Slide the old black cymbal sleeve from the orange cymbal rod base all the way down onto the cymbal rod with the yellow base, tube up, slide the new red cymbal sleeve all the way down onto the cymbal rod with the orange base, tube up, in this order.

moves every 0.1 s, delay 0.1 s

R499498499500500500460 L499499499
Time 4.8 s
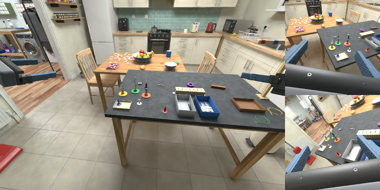C535 R605553362438517577577534554110e675629236 L409542358547524585583521449110e349645277

R496499501500500500460
R492501505500500499460
R484505512499500498460
R475508520497501497474
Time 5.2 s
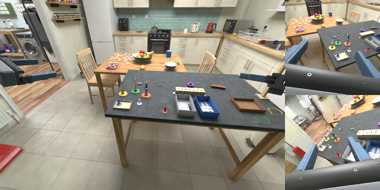C535 R603553364438517577577533554060e676628237 L409542358547524585583521449110e349644277

R467511527496501496500
R463513529496501495500 L498499498
R466512526496501495500
R473509520496501496500e515455527 L499499498
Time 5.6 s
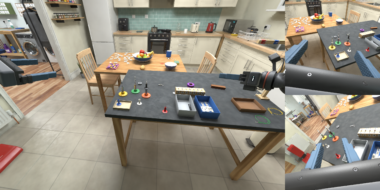C535 R589559376441526576580532551044e683613246 L409542358547524585583521449110e349644277

R479507516497500496500e512460523
R482507515497500496500e502482529
R480508517497501496500e487515541
R477509519496501496500e473537552
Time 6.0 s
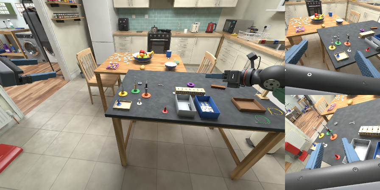C535 R580563384443533575582529549044e688598257 L409542358547524585583521449110e349644277

R474508520496501495500e471532554
R472510522495501495500
R469511525494501494500
R465512527493501492500
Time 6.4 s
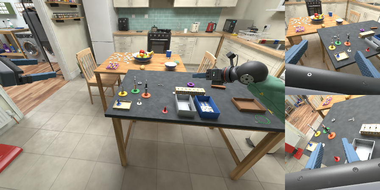C535 R568568394447542573585527546044e677610277 L409542358547524585583521449110e349644277

R462514530493502491500
R461515532493502491500
R461515532492501491500
R463514531492501492500
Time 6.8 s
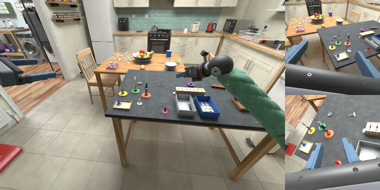C535 R552575408455557569589520542044e662613303 L409542358547524585583521449110e349644276

R462514531492502492500e459494550
R462515532493502491500e461488547
R462515532493502491500e459488544
R463515531493501492500
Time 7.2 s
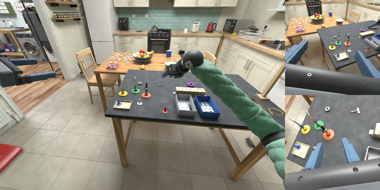C535 R535582422465570562592513538044e645610324 L409542357547524585583521449110e349644276

R464515531493501493500
R464518531494501493500
R466524529494502493500
R470530526494502494500
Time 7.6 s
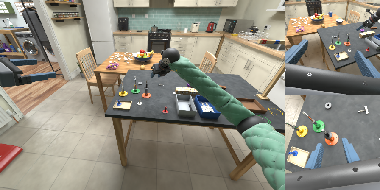C535 R519591436474579555593506535044e627606340 L409543357547524585583521449110e350644276

R476538521495501494500
R483540516496501495500
R489537511497501497500
R492529507
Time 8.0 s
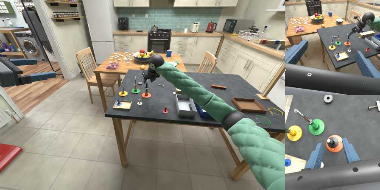C535 R509607444482585549594501533044e613607347 L409542357547524585583521449110e350644276

R496522504500500499500
R499513503
R500505501
hold
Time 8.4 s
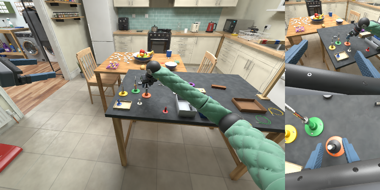C535 R507616447484586549594499533044e610610346 L409542357547524585583521449110e350644276

hold
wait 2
R502498498
R503497498
hold
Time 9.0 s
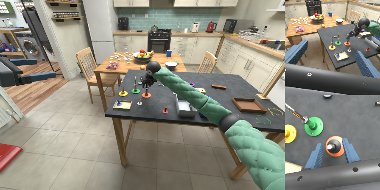C535 R507616446483586549594500533044e610611346 L409542357547524585583521449110e350644276

hold
hold
R501498499500500501464
hold
R501498499500500500500
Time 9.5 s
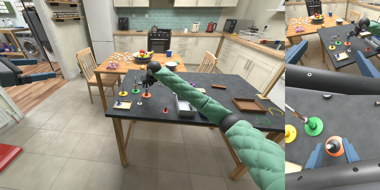C535 R508616446483586549594500533041e611611346 L409542357547524585583521449110e350644276

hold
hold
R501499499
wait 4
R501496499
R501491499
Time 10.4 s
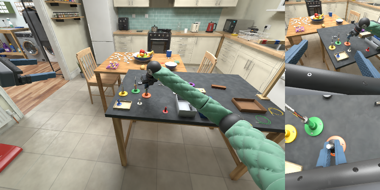C535 R508616446483586549594500533011e610611346 L409542357547524585583521449110e350644276

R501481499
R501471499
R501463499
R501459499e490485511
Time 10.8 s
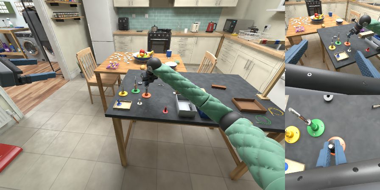C535 R508609446483586549594500533012e610607348 L409542357547524585583521449110e350644276

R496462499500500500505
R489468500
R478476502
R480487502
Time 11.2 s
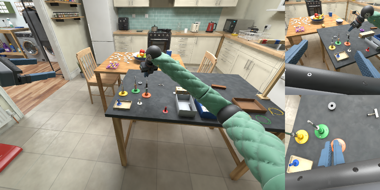C535 R505593447483586549594500533007e606600352 L409542357547524585583521449110e350644276

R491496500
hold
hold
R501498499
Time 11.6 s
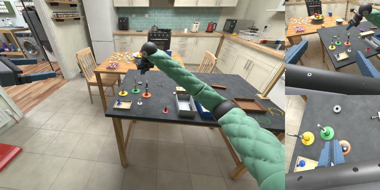C535 R500590447483586549594500533007e602598354 L409542357547524585583521449110e350644276

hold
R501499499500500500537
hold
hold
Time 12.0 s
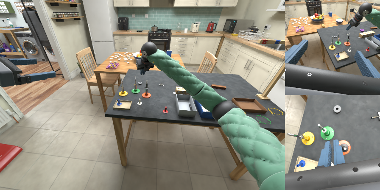C535 R500590447483586549594500533007e602598355 L409542357547524585583521449110e350644276

hold
hold
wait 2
R504502498
R508508497
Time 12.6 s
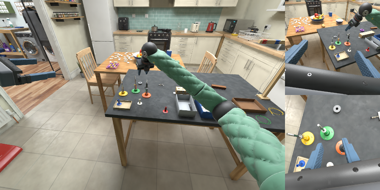C535 R500590447483586549594500533044e602598355 L409542357547524585583521449110e350644276

R514517497
R518525496
R516532497
R511536497
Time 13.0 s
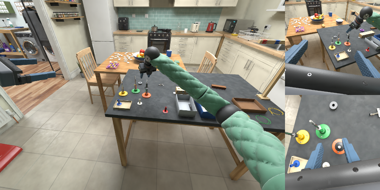C535 R505598446483586549594500533044e607602351 L409542357547524585583521449110e350644276

R506533499
R502526500
R500518501
R500510501
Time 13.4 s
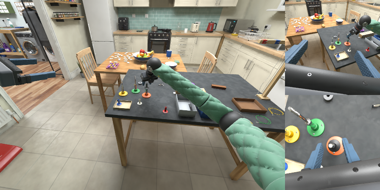C535 R508612446483586548594500533044e610609347 L409542357547524585583521449110e350644276

R500504500
hold
hold
R501498499
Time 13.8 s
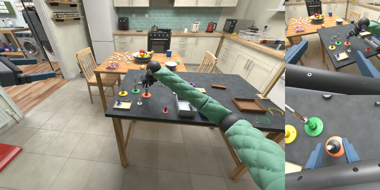C535 R507615447483586549594500533044e610610346 L409542357547524585583521449110e350644276

hold
R501498499500500500464
hold
hold
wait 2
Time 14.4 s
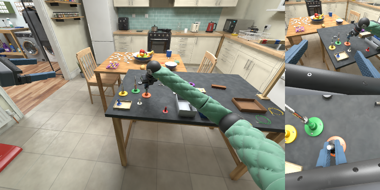C535 R507615447483586548594500533011e610610346 L409542357547524585583521449110e350644276

hold
R501499500500500500496
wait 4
R501495499
R501490499
R501483499
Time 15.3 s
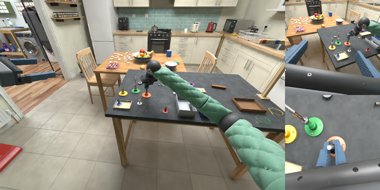C535 R507614447483586548594500533011e610610347 L409542357547524585583521449110e350644276

R501476499
R501472499
R501471499
R501471499
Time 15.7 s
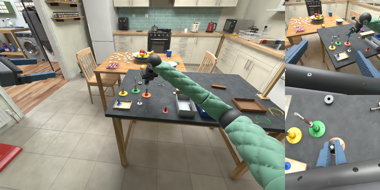C535 R508605447483586548594500533011e610606349 L409542357547524585583521449110e350644276

R500470499e490490508
R493472500
R484474501
R469480503
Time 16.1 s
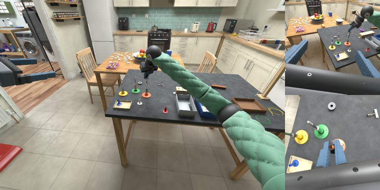C535 R505593447483586548594500533011e607600352 L409542357547524585583521449110e349644276

R458488504
R451493505501499500500
R450497505
R450498505
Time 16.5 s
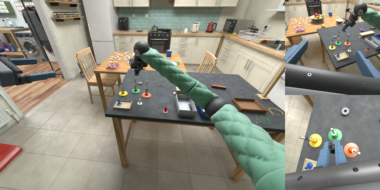C535 R486589449483586548594500534011e593595358 L409542357547524585583521449110e350644276

R453500504 L502498498
R455501504e454497507
R461503503
R474507501
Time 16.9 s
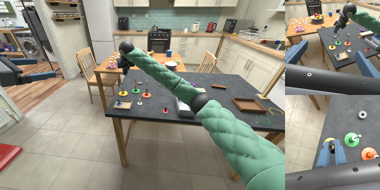C535 R466590452483586548594500534011e576592362 L410542357547524585583521449110e350644276

R487510500
R497511500
R499509499
R500505499
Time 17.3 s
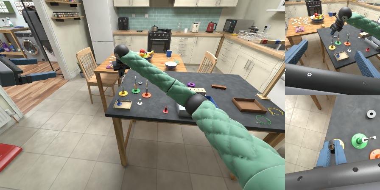C535 R461595452483586549594500534011e569593362 L410542357547524585583521449110e350644276

hold
hold
hold
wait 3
R502497499
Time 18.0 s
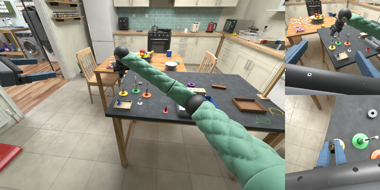C535 R461596452483586549594500534011e569594362 L410542357547524585583521449110e350644276

hold
hold
hold
R501501498
R501503498
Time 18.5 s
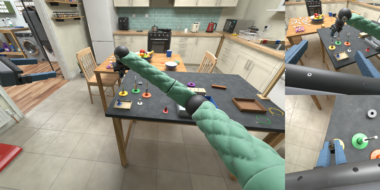C535 R461596452483586549594500534011e570594362 L410542357547524585583521449110e350644276

R501504499
R501505499
R501506499
R501505499
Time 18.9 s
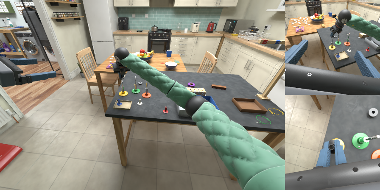C535 R461599452483586549594500534011e570595361 L410542357547524585583521449110e350644276

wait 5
R500498499
hold
hold
R500503499
